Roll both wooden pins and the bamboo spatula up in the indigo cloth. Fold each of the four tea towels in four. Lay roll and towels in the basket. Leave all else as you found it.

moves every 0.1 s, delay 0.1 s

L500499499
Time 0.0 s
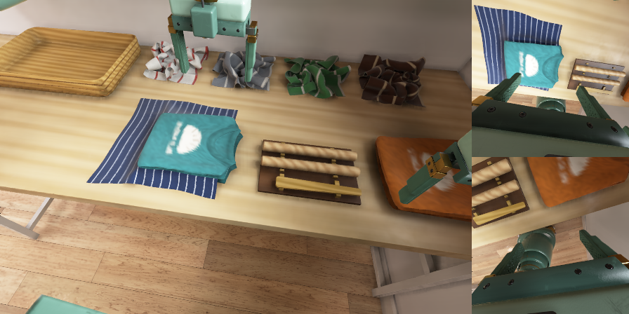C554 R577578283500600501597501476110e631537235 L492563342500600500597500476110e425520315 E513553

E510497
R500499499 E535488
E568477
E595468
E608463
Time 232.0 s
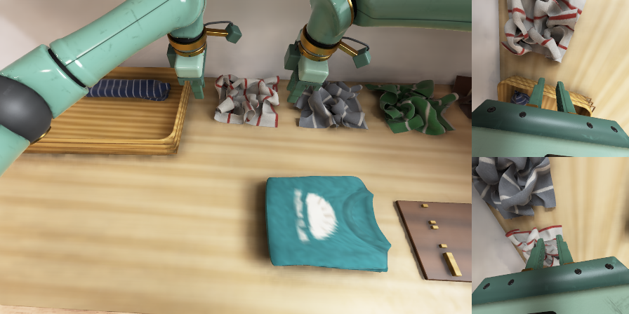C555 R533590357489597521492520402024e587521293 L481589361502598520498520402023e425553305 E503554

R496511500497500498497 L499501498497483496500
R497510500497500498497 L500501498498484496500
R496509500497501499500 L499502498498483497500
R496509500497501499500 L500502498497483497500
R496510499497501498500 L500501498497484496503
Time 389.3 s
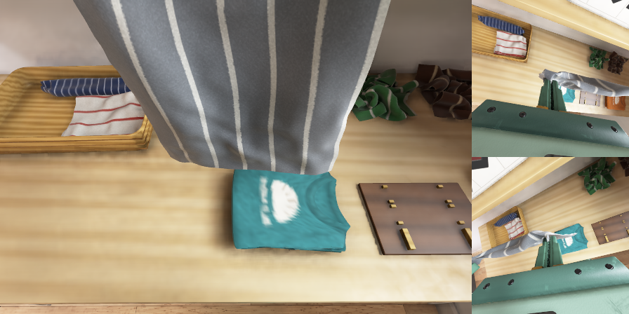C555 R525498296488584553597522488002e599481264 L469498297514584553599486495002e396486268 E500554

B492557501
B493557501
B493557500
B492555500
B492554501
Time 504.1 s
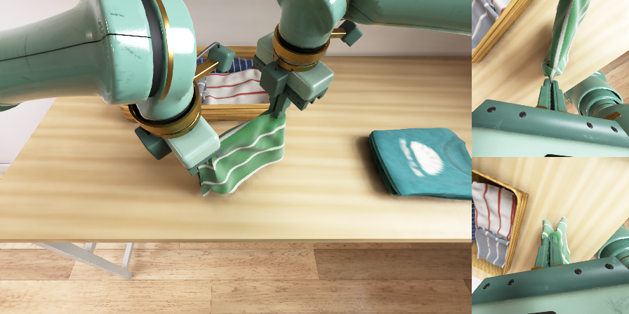C555 R519575327495598520557519420003e590524295 L484576302504597525557519420003e413542300 E500554

R505493491505515505500 L494493511505515505500
R505493490504516505500 L495494511505515505500
R505494489504516505500 L495494512505516505500e496499498
R504495489505516504500 L495495514505516505500e495500498
R504495489505516504500 L496495514505515506500e496502499
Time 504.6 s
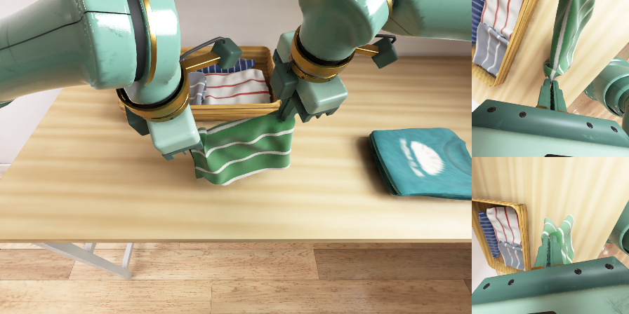C555 R522572322493595530528531409003e596525292 L481572309504594533528531409003e410543299 E500554

R504496489505516505500 L497496514505515505500e497503498
R503497489504515505500 L498497513504515505500
R501499493502509502500 L498499508503509503500
R500500498
hold
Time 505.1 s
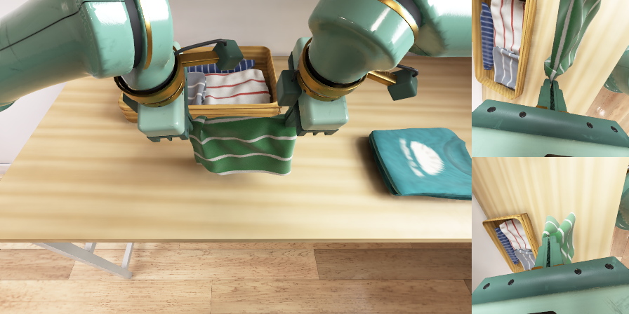C555 R523570317495592538504539408003e598525291 L480571315505592538504538408003e409545298 E500554

R501499499
hold
hold
hold
hold
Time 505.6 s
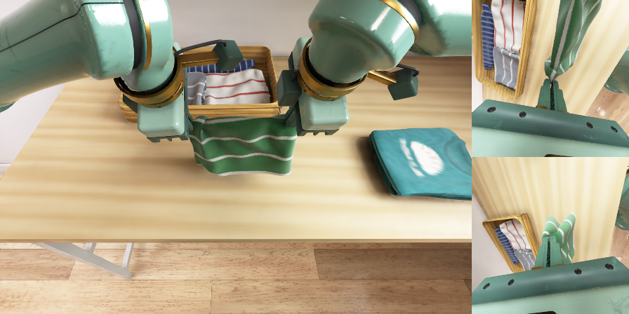C555 R523570317495592538504538408003e598525291 L480571315505592539504538408003e409546298 E500554

B502500500
B504500500
R500500500 B507500500
B511500500
B514500500
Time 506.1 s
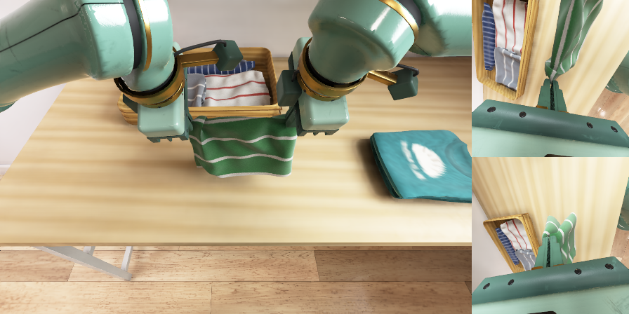C555 R523570317495592538504538408003e598525291 L480571315505592539504538408003e409546298 E500554

B516500500
B518501500
B520501499
B522500499
B522500500
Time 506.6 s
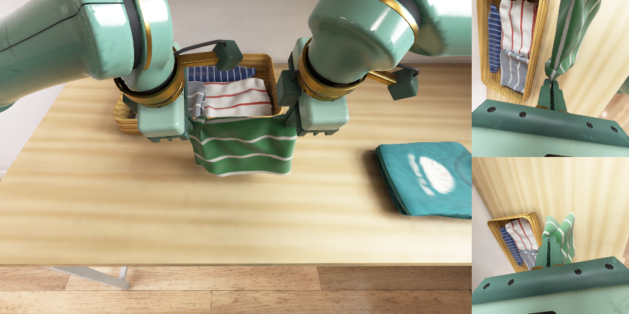C555 R523570317495592538504538408003e598525290 L480571315505592539504538408003e409546297 E500554

L500499500 B522501500
B521501500
B520500500
B519500500
B517500500
